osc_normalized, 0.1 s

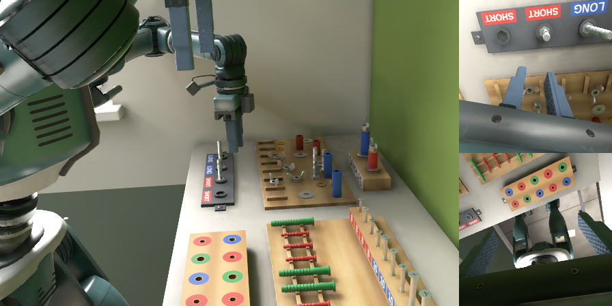R 349 -50 1229, 0 0 -100, 0 -100 0, 110. L 316 343 955, 1 0 -100, 15 99 0, 26. Base. Camera 512 -681 1333, -19 92 -36, 98 18 -7

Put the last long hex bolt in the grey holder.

[0.000, 0.000, 0.000, 0.000, 0.000, 0.000, -1.00, 0.137, -0.008, 0.030, -0.002, -0.001, 0.065, 0.52, 0.000, 0.000, 0.000]
